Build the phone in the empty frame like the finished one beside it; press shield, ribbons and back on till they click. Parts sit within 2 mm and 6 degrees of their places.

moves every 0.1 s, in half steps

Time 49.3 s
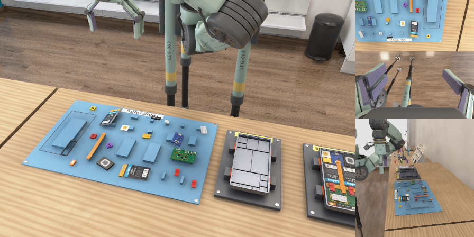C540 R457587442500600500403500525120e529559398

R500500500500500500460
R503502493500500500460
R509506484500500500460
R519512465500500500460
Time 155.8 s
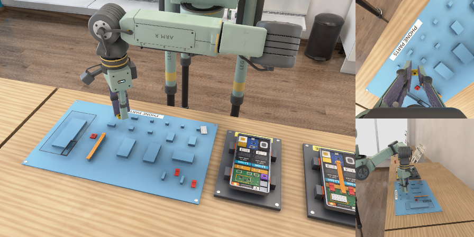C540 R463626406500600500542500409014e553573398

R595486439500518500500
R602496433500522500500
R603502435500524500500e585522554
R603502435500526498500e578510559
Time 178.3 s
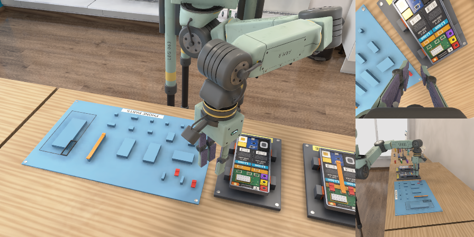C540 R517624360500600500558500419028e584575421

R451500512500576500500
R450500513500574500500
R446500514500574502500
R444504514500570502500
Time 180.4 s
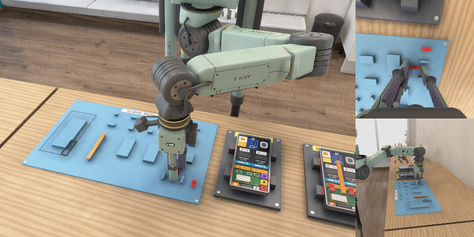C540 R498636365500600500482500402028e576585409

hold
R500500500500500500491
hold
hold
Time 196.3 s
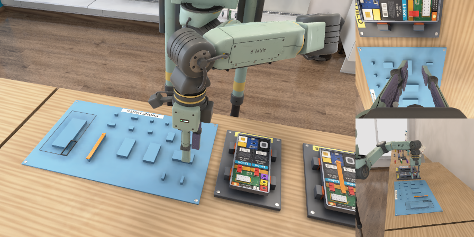C540 R502624370500600500475500403038e579576416

R388500530500500500540
R384500531500500500540
R388500530500500502540
R390500529500500502536e417500448
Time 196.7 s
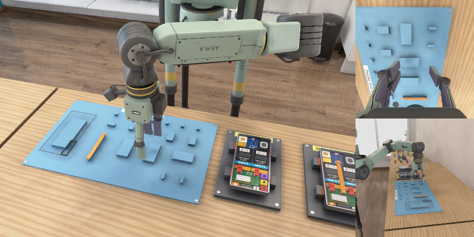C540 R478624377501600500475500403074e563572404

R388500530e411514445
R387500528e406510452
R391504527
R405508524
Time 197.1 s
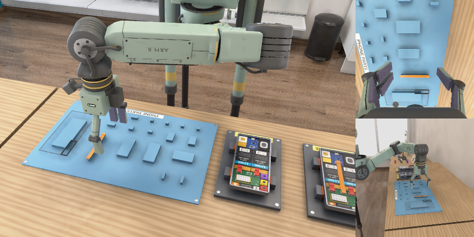C540 R455624382501600500475500403101e544573394

R432524518
R461536510
R486534503
R496522501
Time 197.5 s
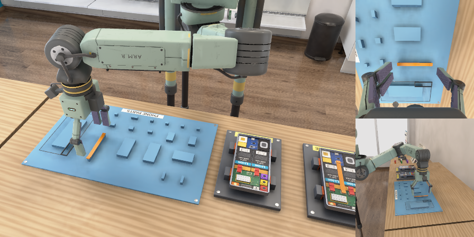C540 R445630385501600500475500403101e535574391

R500512500
R502506500
hold
hold
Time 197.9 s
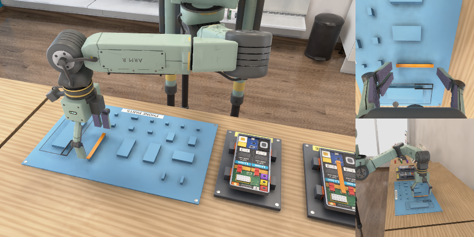C540 R445632385500600500475500403101e535575391

hold
R500508500
R500514500
R500516500
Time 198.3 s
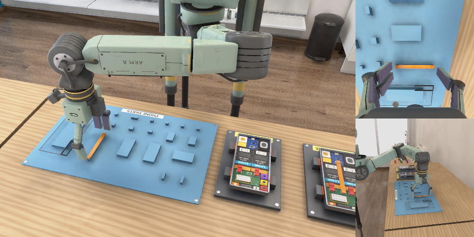C540 R445634385500600500475500403101e535576391

R500514500
R500510500
hold
hold
R500500500500500500491
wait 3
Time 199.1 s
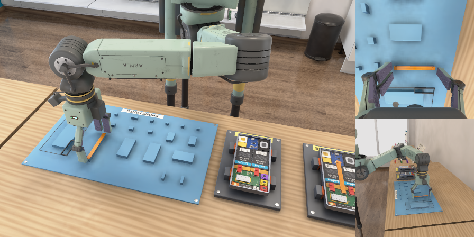C540 R445635385500600500475500403101e535576391

hold
hold
hold
hold
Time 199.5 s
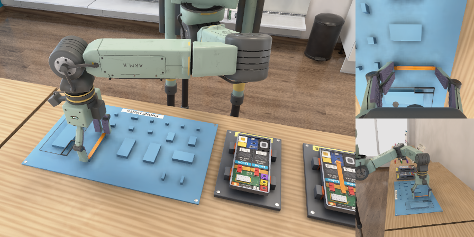C540 R445635385500600500475500403093e535576391

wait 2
R500494500
R502484500
R506460499
R518444498
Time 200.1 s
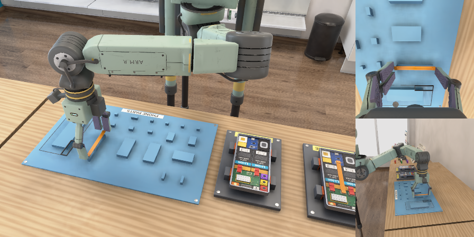C540 R446632385500600500475500403093e536575391

R558450492
R599470483
R622488478
R626496479
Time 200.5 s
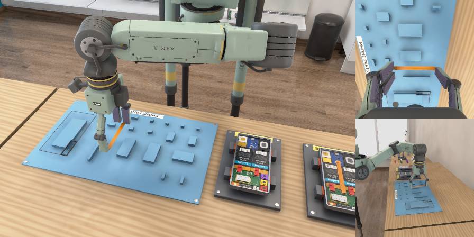C540 R463624382500600500475499403093e552573397

R625500480
R626502479
R626502479
R626500479
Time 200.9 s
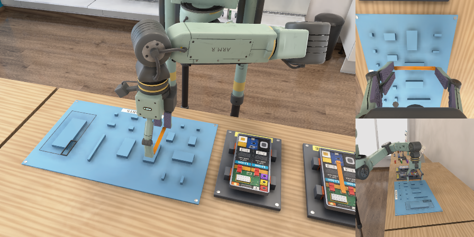C540 R490624378499600500475499403093e574578409

R626500479
R624500478e569506575
R626502477e560492581
R626500479e553498579
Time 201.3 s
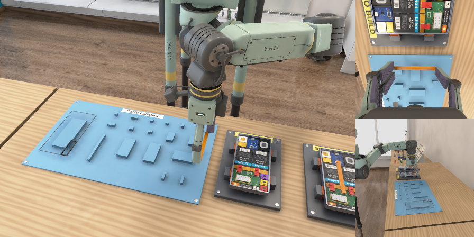C540 R516624374500600500475500403093e589580425

R619500481e544512564
R606504482e533502558
R579518487e521488549
R551530491e513492532
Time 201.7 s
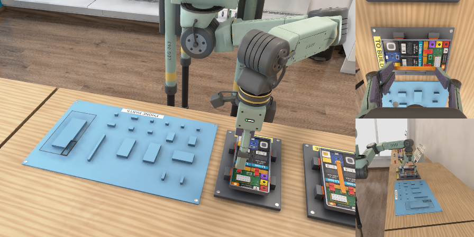C540 R538626371500600500475500403093e596581438

R523528495
R508520498
R498512500
R498506500
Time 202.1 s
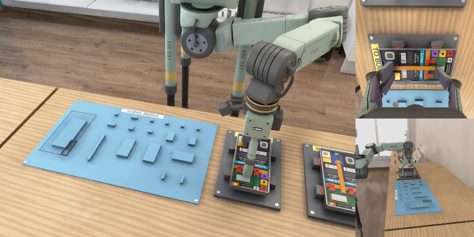C540 R541630370500600500475500403093e597581440

R500504500
R500502500
hold
hold
hold
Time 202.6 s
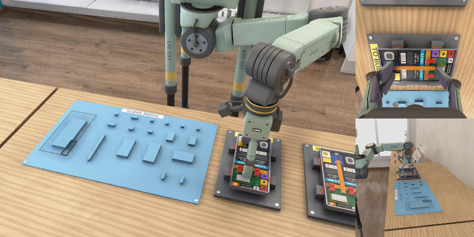C540 R541631370500600500475500403093e597582440

R500500500500502500505
hold
R500500500500500500500
hold
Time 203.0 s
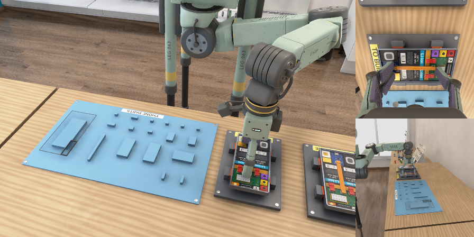C540 R541631370500600500474500403093e597582440

hold
hold
hold
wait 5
R500490500
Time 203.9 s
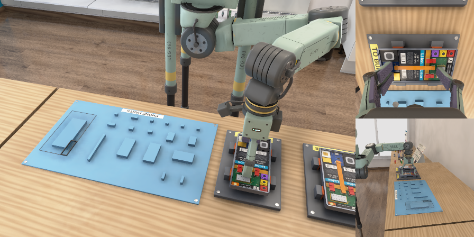C540 R541631370500600500474500403099e597582440

R500480498500500500460
R496484493500500500460
R495494487500500500460
R494500483500500500463
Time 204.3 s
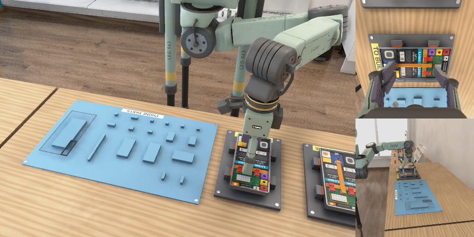C540 R541628369500600500474500403084e596580439

R494500481
R491500477
R491500477
R492500481
